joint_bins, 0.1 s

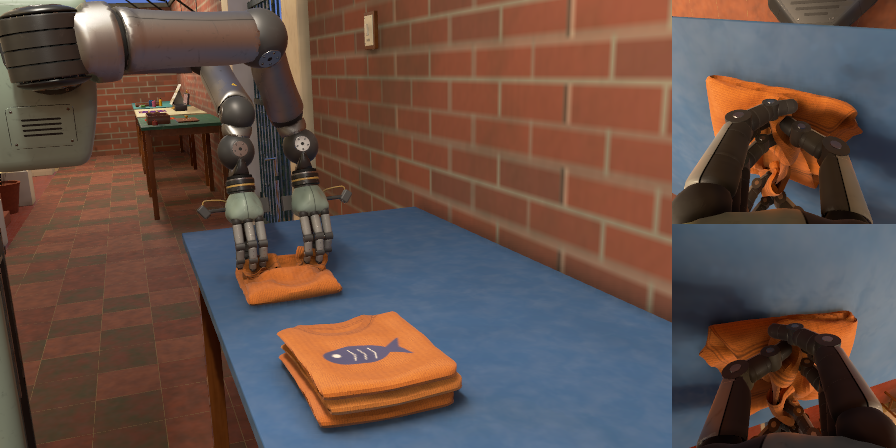R joints 95 -12 -129 67 -70 17 -99, 538 -6 52, 0 -27 -96, -4 -96 27, 0, tips 0 0 140, 23 -7 139, 0 18 149, -23 8 146. L joints 92 22 -119 115 -48 -10 85, 400 10 51, 0 -26 -97, 5 96 -26, 3, tips 0 4 141, 23 5 140, 0 -17 147, -23 -6 145. Torso joints 768. Base. Camera 98 -1266 445, 35 91 -24, 93 -37 -4

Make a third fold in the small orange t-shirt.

128 127 128 127 128 128 128 0 128 126 130 128 130 129 128 129 128 128 129 128 128 128 128 128 128 128 128 0 128 129 129 128 127 129 128 128 128 128 126 129 128 128 128 128
